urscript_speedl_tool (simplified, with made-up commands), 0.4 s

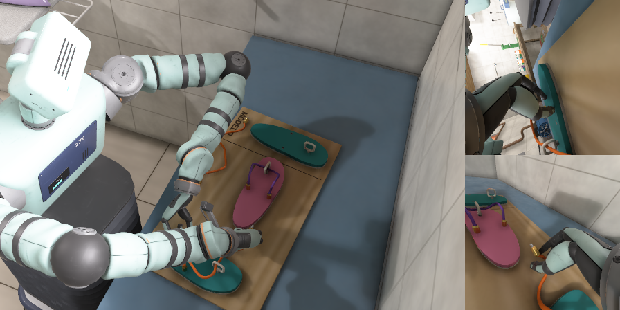R 63 1025 575, 1 86 50, 100 0 -2, 10, tips 13 23 105, 13 55 106, 5 37 62. L -92 1038 568, 37 64 -68, 88 0 48, 9, tips 13 -23 104, 13 -54 105, 5 -36 63. Base. Camera 1874, 2 78 63, 100 -3 0

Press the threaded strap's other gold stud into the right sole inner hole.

right: speedl(in_tool([0.001, 0.001, -0.008, 0.00, 0.00, 0.00]), a=5)
right: rq_move(222)
right: set_thumb([0.000, 0.000, 0.000])
right: set_index([0.000, 0.000, 0.000])
right: set_middle([0.000, 0.000, 0.000])
left: speedl(in_tool([0.000, 0.000, 0.000, 0.00, 0.00, 0.00]), a=5)
left: rq_move(227)
left: set_thumb([0.002, -0.005, -0.001])
left: set_index([0.000, 0.000, 0.000])
left: set_middle([0.000, 0.000, 0.000])
set_base([0.000, 0.000, 0.000])
